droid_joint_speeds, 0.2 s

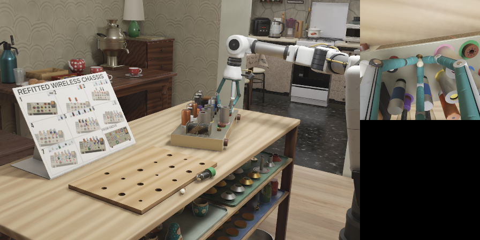R joints 93 57 -79 62 -92 92 115, 665 -428 81, 6 7 -100, 33 94 9, 9, tips 0 -11 198, 9 5 199, -9 6 199. Torso joints 255. Base. Camera -108 1177 548, 51 -81 -28, -84 -54 3

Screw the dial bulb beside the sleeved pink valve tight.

[0.00, 0.00, 0.00, 0.00, 0.00, 0.00, 0.00, 0.94, 0.000, -0.057, 0.016, 0.073, 0.045, 0.029, -0.073, 0.045, 0.029, 0.000, 0.000, 0.000, 0.00]
